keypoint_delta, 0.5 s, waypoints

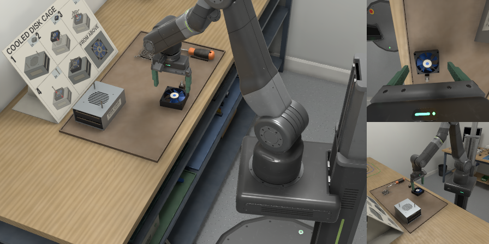R -76 1235 1420, 0 100 0, -95 0 32, 102. Base. Camera 1317, -2 70 71, 100 3 0

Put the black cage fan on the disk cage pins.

R505556508 B500500500
